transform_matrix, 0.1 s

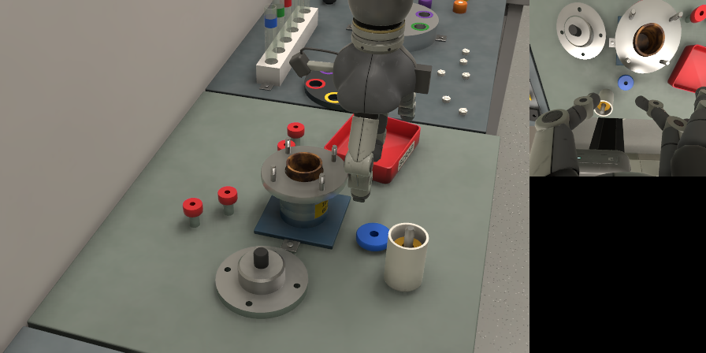R 445 -44 155, 0 0 -100, 0 -100 0, 61, tips 0 -43 176, 30 124 157, 0 41 178, -30 123 159. Camera 325 706 711, 26 -75 -61, -95 -31 -2
matrix: 1.000 0.000 -0.004 0.445 0.000 -1.000 0.002 -0.044 -0.004 -0.002 -1.000 0.155; gripper: 0.061; thumb: 0.000 -0.043 0.176; index: 0.030 0.124 0.157; middle: 0.000 0.041 0.178; ring: -0.030 0.123 0.159

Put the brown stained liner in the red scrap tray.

matrix: 1.000 -0.001 0.000 0.491 -0.001 -1.000 0.001 -0.068 0.000 -0.001 -1.000 0.157; gripper: 0.063; thumb: 0.000 -0.045 0.176; middle: 0.000 0.042 0.178; ring: -0.030 0.125 0.157
